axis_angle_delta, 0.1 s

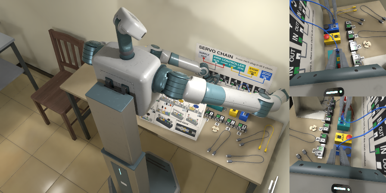R 552 -513 93, -3 57 -82, 100 2 -3, 14. L 553 -333 95, -1 -58 -82, -100 0 1, 14. Base. Camera -666 -628 1528, 52 40 -75, 53 -84 -8

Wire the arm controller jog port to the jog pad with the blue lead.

right position: 0.0 0.0 0.0; gripper: 0.0
left position: 0.0 0.0 -0.4; rotation: -0.50 -0.84 -0.23 0.4; gripper: 0.0
base: 0.0 0.0 0.0
